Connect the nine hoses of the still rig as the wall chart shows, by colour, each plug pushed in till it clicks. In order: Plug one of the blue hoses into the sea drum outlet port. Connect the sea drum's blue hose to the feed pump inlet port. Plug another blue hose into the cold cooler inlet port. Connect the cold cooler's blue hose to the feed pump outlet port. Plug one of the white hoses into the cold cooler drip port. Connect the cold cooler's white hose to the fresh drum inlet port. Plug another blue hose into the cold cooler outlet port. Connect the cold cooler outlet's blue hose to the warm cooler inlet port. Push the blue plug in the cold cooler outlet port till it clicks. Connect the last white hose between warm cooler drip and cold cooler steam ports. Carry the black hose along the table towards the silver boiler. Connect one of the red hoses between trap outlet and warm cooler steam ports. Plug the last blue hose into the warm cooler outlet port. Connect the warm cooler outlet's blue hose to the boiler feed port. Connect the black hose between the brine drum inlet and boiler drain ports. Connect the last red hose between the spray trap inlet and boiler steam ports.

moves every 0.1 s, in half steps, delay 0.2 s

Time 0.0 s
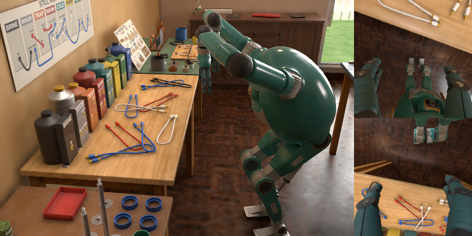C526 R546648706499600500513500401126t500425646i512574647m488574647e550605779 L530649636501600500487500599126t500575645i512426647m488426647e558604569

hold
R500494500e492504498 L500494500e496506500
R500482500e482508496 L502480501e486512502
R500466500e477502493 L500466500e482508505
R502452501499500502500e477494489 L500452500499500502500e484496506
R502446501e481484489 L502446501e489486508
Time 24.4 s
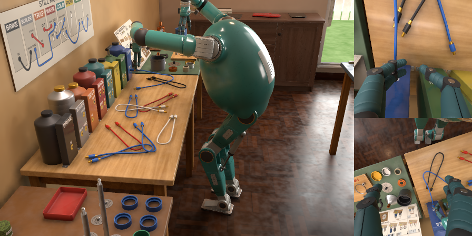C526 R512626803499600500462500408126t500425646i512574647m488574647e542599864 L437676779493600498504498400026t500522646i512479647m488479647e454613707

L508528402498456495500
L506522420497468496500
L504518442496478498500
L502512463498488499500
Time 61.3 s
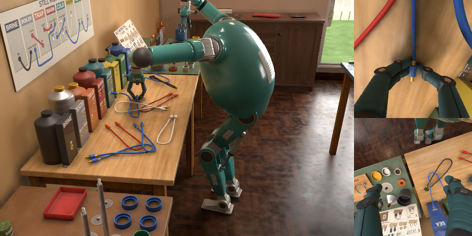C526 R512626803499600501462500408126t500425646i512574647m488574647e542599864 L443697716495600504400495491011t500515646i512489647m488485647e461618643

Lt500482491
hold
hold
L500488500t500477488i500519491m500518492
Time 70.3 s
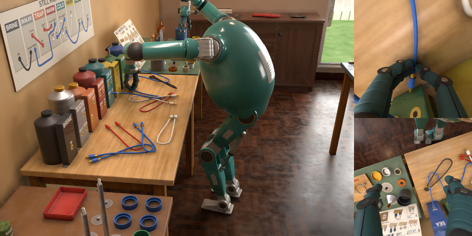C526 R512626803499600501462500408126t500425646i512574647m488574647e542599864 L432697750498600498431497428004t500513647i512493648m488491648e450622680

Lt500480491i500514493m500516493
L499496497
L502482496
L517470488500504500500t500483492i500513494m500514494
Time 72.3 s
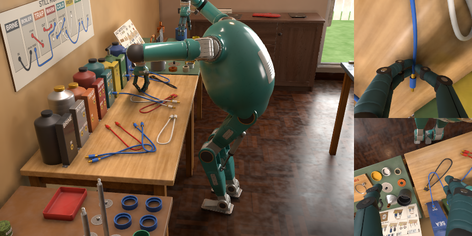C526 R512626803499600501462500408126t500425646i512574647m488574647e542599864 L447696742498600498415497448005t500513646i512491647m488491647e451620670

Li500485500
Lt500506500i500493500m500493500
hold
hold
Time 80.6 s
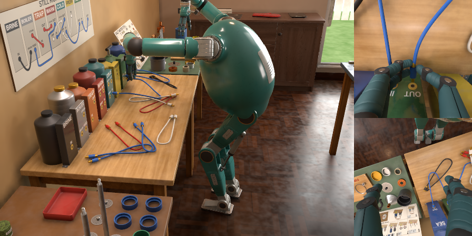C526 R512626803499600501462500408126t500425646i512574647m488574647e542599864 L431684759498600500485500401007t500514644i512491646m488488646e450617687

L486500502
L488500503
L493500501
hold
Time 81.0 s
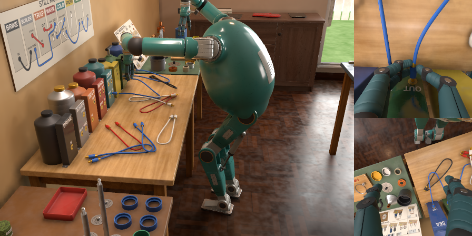C526 R512626803499600501462500408126t500425646i512574647m488574647e542599864 L428684759499600500485500401007t500514644i512491646m488488646e450617688

hold
L491500500500500504500t500473485i500521489m500523489
L488500503501500507500t500470482i500523487m500525487
L485498504502498510500i500524487m500526487
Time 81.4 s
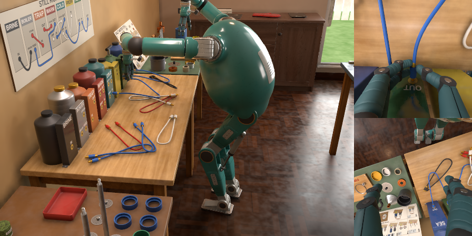C526 R512626803499600501462500408126t500425646i512574647m488574647e542599864 L428684759499600500485500401007t500514644i512491646m488488646e450617688

L486500502500498509500
L484498501t500469482
L479498503
L476498504
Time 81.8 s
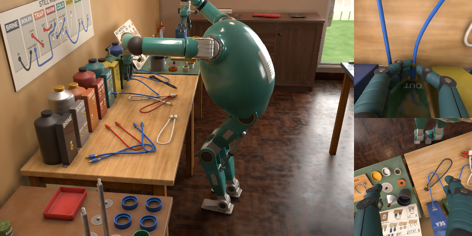C526 R513626803499600501462500408126t500425646i512574647m488574647e542599864 L426684760493600500485499401007t500514644i512491646m488488646e450616688

L474498503
L481498502
hold
hold
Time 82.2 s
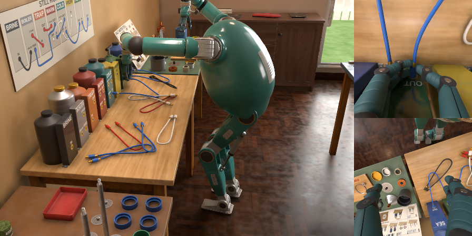C526 R513626803499600501462500408126t500425646i512574647m488574647e542599864 L425684760494600500485499401007t500514644i512491646m488489646e450617689

L488498501t500470482
L494498499t500478488i500516492m500518491
L496498500t500494497i500500498m500503497
Lt500507501i500489501m500492500
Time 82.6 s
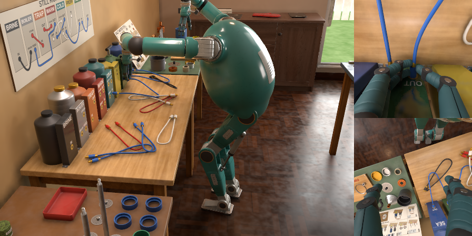C526 R512626803499600501462500408126t500425646i512574647m488574647e542599864 L425684760493600500485499401007t500514644i512491646m488488646e450617689

Lt500509501i500487501m500490500
L496500500502500501500t500509502i500487502m500490501
Lt500505501i500494501m500495501
L500500500
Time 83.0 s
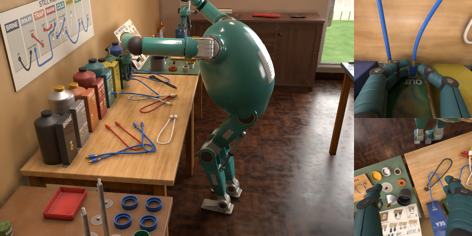C526 R512626803499600501462500408126t500425646i512574647m488574647e542599864 L424684760492600501485499401021t500520645i512482646m488481646e450616689

L502496501t500499500i500501500
L504484500t500499500m500501500
L510472498500496500500
L523468498500478500500
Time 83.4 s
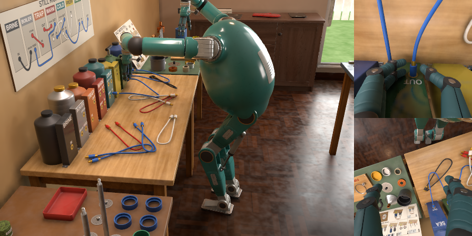C526 R512626803499600501462500408126t500425646i512574647m488574647e542599864 L425683760492600501485500401027t500523646i512479647m488478647e450616688

L533470496500458500500
L536474495501440498500e502478496
L534480494501426498500e502478501
L531486495501420498500e502486501
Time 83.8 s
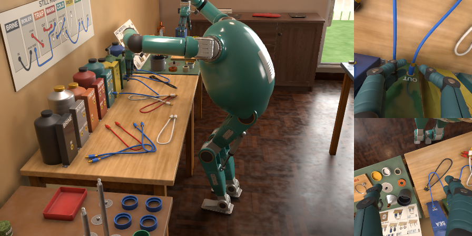C526 R512626803499600500462500408126t500425646i512574647m488574647e542599864 L431676759493600499515500401026t500522646i512479647m488479647e451612687

L529488494501420498500e501490503
L528488493501420498500e501490498
L527492491501418498500e501492494
L526492488500418500500e502490487
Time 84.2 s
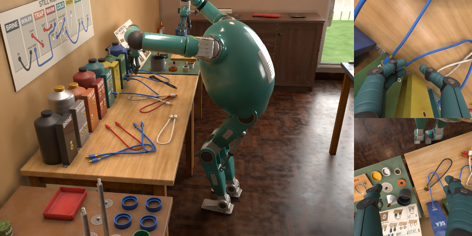C526 R512626803499600500462500408126t500425646i512574647m488574647e542599864 L438673758495600496568500427026t500522646i512479647m488479647e451609686

L526496484500420500500e502490483
L523500480503422499500
L522504477503426499500
L519506476501440498500
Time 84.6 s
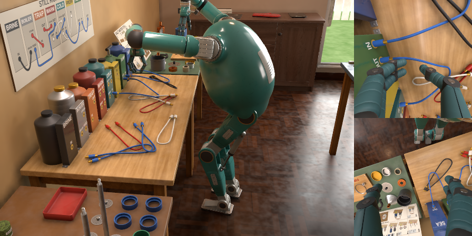C526 R512626803499600500462500408126t500425646i512574647m488574647e542599864 L443672754499600494598500480026t500522646i512479647m488479647e451607683

L515508478500454500500
L510506485500468500500
L507504490500480500500
L503502495500490500500
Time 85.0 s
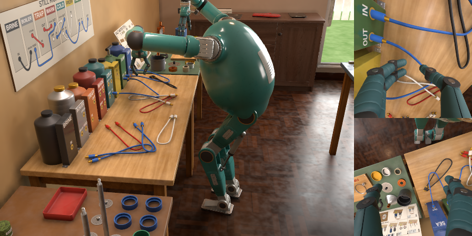C526 R512626803499600500462500408126t500425646i512574647m488574647e542599864 L447674749501600495599500517026t500522646i512479647m488479647e451607678

hold
L500500500
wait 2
B497502500
L500500500 B490507500
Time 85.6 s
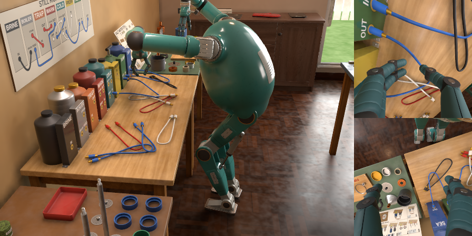C526 R512626803499600501462500408126t500425646i512574647m488574647e542599864 L447674749501600495598500521026t500522646i512479647m488479647e451607678

B480514500
B470521500
B461526499
B456530499
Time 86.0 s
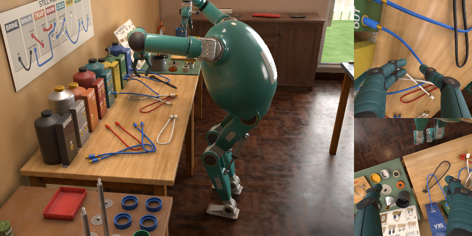C526 R517626795500600500462500408126t500425646i512574647m488574647e547599856 L452674741501600494598500521026t500522646i512479647m488479647e457607670

B453532500
B453532500
B455530499
B460527499
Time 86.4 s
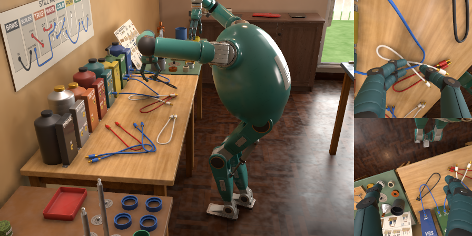C526 R531626774499600500462500408126t500425646i512574647m488574647e561599835 L466674720501600495598500521026t500522646i512479647m488479647e470607649

B467522500
B476516500
B486510500
hold
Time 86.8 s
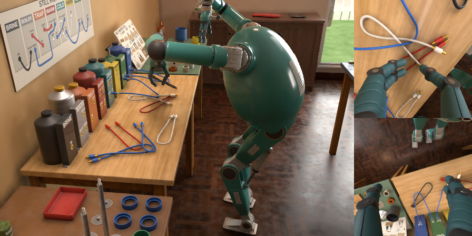C526 R542626759499600501462500408126t500425646i512574647m488574647e572599820 L477674705501600495598500521026t500522646i512479647m488479647e480607634

hold
hold
hold
hold
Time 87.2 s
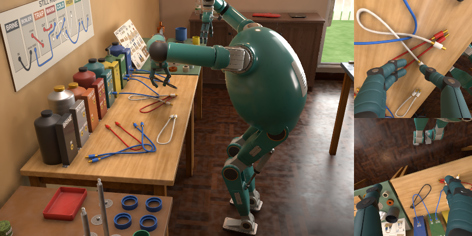C526 R542626759499600500462500408126t500425646i512574647m488574647e572599819 L477674705501600495598500521026t500522646i512479647m488479647e481608633

hold
hold
L506506496500496500500
L515512492500488500500
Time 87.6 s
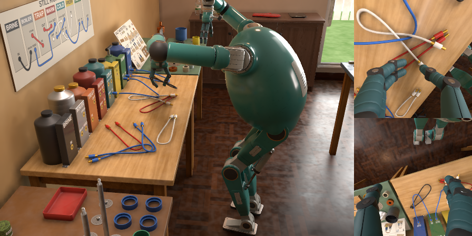C526 R542626758499600501462500408126t500425646i512574647m488574647e572599819 L477674704501600495598500521026t500522646i512479647m488479647e481607633

L519518489501468498500
L521520488502450496500
L522520486502436496500
L521518488504428497500
